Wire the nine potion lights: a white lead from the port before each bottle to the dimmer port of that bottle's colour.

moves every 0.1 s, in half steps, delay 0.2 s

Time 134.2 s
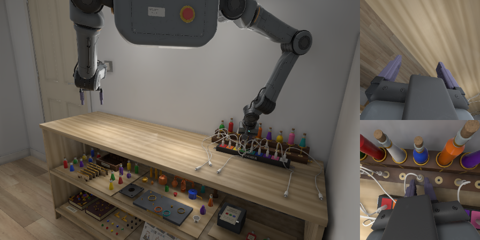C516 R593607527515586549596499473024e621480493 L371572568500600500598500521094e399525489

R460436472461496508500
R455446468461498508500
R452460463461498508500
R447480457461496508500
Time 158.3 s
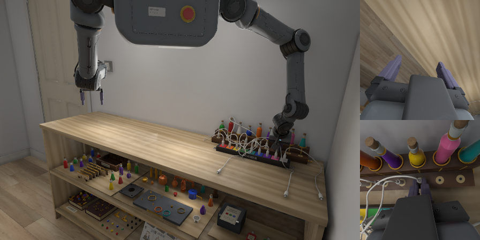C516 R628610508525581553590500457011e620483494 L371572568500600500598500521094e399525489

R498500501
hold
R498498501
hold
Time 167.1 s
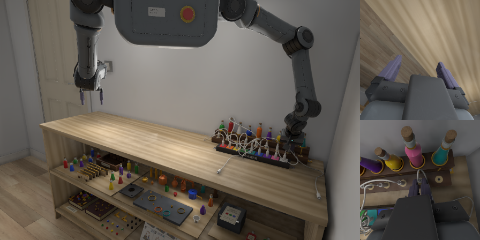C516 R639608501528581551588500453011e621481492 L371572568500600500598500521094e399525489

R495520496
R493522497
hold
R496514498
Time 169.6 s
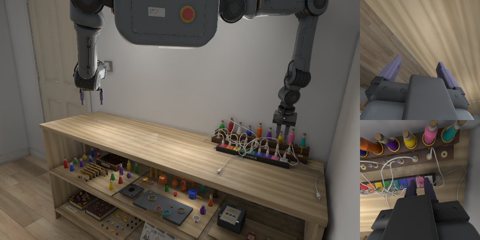C516 R621589493508598516587501451024e626445488 L371572568500600500598500521094e399525489

R405518460467502519500
R403520461468502521500
R405520460467502519500
R406522462467500519500
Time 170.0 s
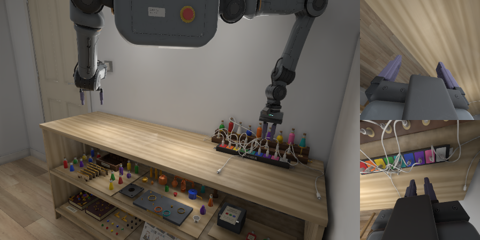C516 R600590485493599491586501450024e626447489 L371572568500600500598500521094e399525489

R406526462467500519500
R406528462467502519500
R407530463467502519500
R409532462467500519500e468590538
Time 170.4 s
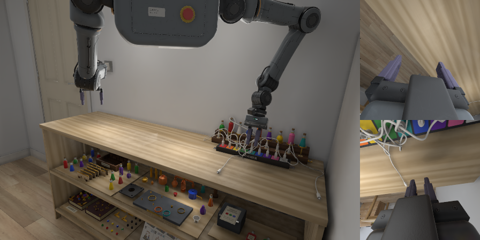C516 R579595477479592468586501449024e625462495 L371572568500600500598500521094e399525489

R407534463468500521500e459592539
R408534465468502521500
R421534466468502518500
R439538473468500518500
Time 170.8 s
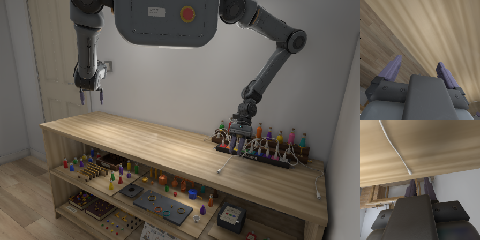C516 R559602468466577446585501448024e618482502 L371572568500600500598500521094e399525489

R462536485476500515500
R485528496487500507500
R502518499
hold
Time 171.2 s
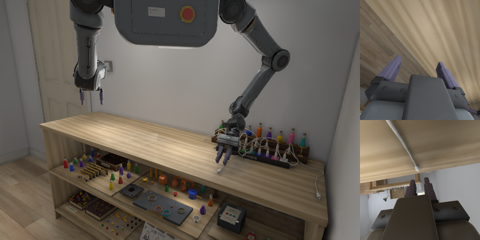C516 R545610463456558431585501447024e606500507 L371572568500600500598500521094e399525489

hold
hold
hold
R499514498502504499500
R500526497503506500500
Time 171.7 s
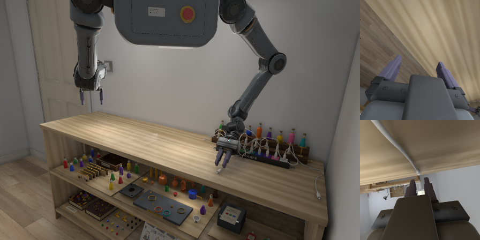C516 R545612463456557430585500447024e604502507 L371572568500600500598500521094e399525489

R500526497500504500500
R501522502500502500500
hold
R500504497
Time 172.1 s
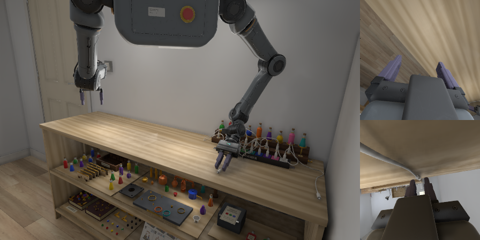C516 R545616462454557432583500444024e603505506 L371572568500600500598500521094e399525489

hold
hold
R500500500500500500477
hold
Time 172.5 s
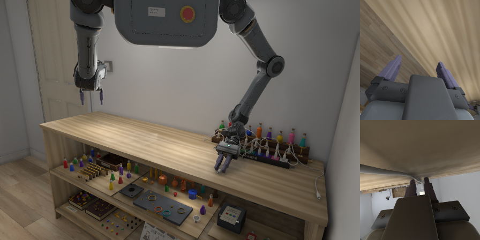C516 R545618462454557432583500444024e602506506 L371572568500600500598500521094e399525489

hold
hold
hold
hold
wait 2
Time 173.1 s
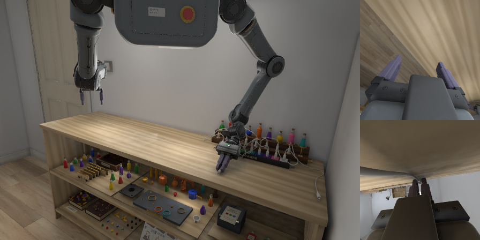C516 R545618462454557432583500444011e602506506 L371572568500600500598500521094e399525489

R503496500502500499500
R515468504513500491500
R531436509524500485500
R560428518527500483500
R579436524527500483500
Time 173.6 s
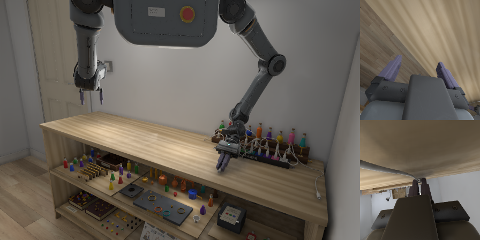C516 R546615463456561435583500444011e606502505 L371572568500600500598500521094e399525489

R587440529526500484500
R590442529526500484500
R591442531526498484500
R593442530527498483500
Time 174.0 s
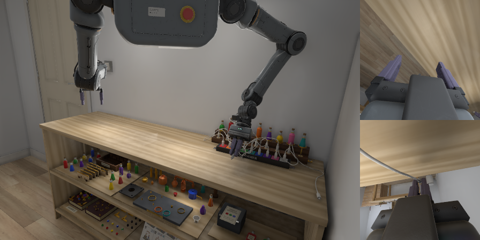C516 R562600468465579449583501444011e620478500 L371572568500600500598500521094e399525489

R594446528527500483500
R597452529527500483500e506404461
R602464533529500482500e500418463
R605474533529500482500e497432468
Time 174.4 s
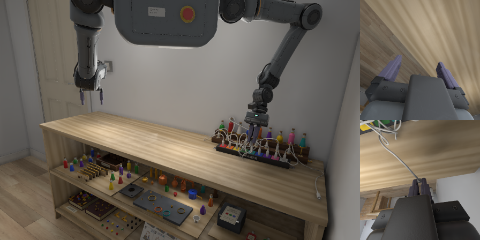C516 R582587474477591466584501445011e626453492 L371572568500600500598500521094e399525489

R609482532529500482500
R612490536529500482500
R612494536529498482500
R611494534529498482500
